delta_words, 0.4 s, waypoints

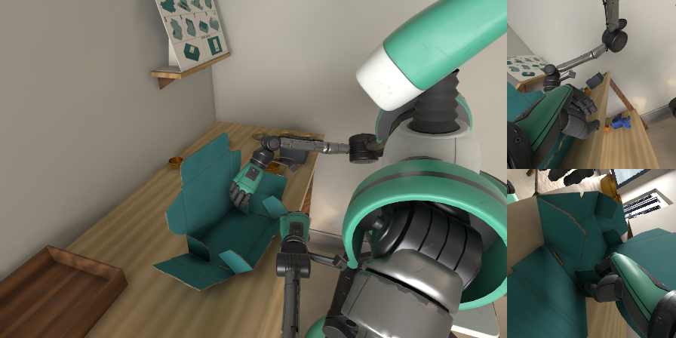R -49 593 753, -38 91 16, -35 2 -94, 0, tips 18 44 123, 21 57 126, 5 52 124, -12 47 121, -22 50 108. L 125 584 607, 10 79 60, -14 61 -78, 15, tips 15 -32 124, 21 -62 125, 4 -62 125, -12 -63 122, -28 -65 109. Base. Camera 628, -1 52 85, 100 1 0

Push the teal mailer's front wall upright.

R left 1 down 13 away 3 tipright 1t503535478i498475488m500492496r501497498l495501501 L left 21 down 16 away 23 tipaway 0 open 1t500500500i500499500m500500500r500500500l500500500 B500500500
